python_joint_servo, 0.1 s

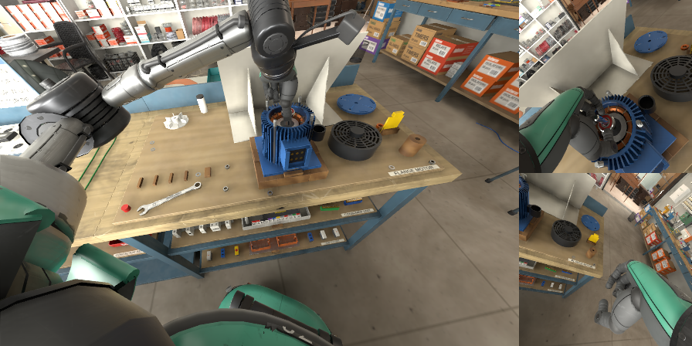R joints 121 96 -75 128 97 -87 24, 381 -332 275, 1 1 -100, 99 17 1, 11, tips 18 29 106, 17 66 108, 7 43 74, -10 40 66, -22 39 60. L joints 91 45 -68 117 57 -97 80, 514 112 175, 2 -10 -99, -97 -25 1, 15, tips 18 -25 106, 18 -67 107, 6 -43 69, -10 -40 61, -21 -39 56. Torso joints 227. Base. Head 21 43. Camera 138 30 413, 58 26 -77, 36 -93 -5
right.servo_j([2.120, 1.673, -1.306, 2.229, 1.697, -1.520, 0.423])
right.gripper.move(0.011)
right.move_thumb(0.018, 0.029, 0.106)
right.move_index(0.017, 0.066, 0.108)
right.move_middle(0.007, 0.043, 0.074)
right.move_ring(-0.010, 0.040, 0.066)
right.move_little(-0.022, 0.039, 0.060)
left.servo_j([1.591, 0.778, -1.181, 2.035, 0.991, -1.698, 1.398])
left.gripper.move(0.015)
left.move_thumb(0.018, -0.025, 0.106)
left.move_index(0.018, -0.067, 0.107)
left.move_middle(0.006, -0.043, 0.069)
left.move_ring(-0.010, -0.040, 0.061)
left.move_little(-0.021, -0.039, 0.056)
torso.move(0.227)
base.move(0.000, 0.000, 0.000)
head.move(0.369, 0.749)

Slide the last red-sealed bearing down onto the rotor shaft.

right.move_thumb(0.018, 0.028, 0.106)
right.move_index(0.017, 0.066, 0.107)
right.move_middle(0.007, 0.044, 0.074)
right.move_little(-0.021, 0.039, 0.059)
left.servo_j([1.603, 0.776, -1.188, 2.034, 0.990, -1.701, 1.399])
left.gripper.move(0.000)
left.move_thumb(0.018, -0.039, 0.102)
left.move_index(0.020, -0.054, 0.102)
left.move_middle(0.006, -0.044, 0.068)
left.move_little(-0.021, -0.040, 0.055)
